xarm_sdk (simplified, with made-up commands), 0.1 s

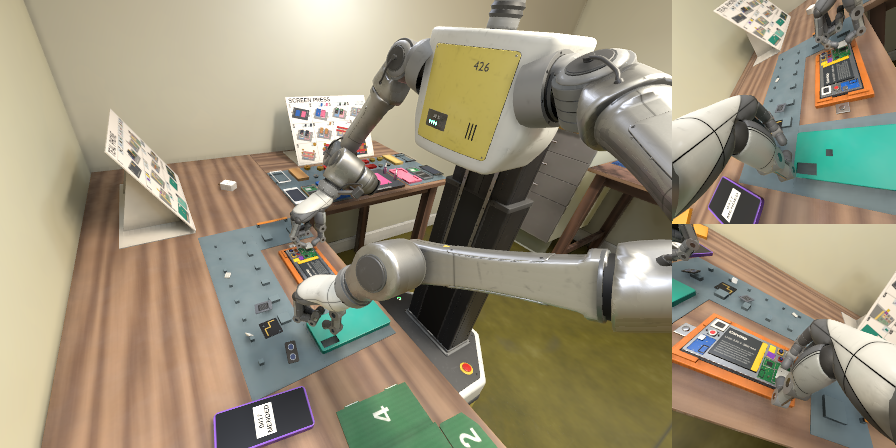R 445 -98 30, 3 14 -99, 100 -9 2, 5, tips 17 35 122, 18 65 124, 7 48 74, -11 44 66. L 547 161 53, 0 0 -100, -50 87 0, 1, tips 18 -38 122, 19 -64 124, 7 -47 80, -11 -44 71. Base. Camera 744 495 528, -45 -71 -54, -86 50 7
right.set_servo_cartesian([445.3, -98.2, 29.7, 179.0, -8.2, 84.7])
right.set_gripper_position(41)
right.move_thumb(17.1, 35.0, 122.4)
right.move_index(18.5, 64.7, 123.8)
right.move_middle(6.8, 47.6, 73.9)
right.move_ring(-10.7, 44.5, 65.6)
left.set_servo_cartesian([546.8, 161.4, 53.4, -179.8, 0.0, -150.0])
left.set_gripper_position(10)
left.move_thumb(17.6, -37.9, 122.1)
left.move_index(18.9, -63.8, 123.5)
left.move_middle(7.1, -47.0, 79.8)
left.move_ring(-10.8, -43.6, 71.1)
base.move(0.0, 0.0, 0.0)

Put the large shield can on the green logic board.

right.set_servo_cartesian([445.4, -98.5, 27.0, 179.0, -8.1, 84.7])
right.set_gripper_position(4)
right.move_thumb(17.1, 38.6, 121.8)
right.move_index(18.4, 61.1, 122.0)
right.move_middle(6.8, 47.7, 74.0)
left.set_servo_cartesian([546.9, 161.3, 53.5, -179.8, 0.0, -150.0])
left.move_thumb(17.4, -37.7, 122.8)
left.move_index(18.1, -63.3, 123.7)
left.move_middle(7.1, -47.2, 80.0)
left.move_ring(-10.9, -43.5, 71.2)
base.move(-0.2, 0.1, 0.0)
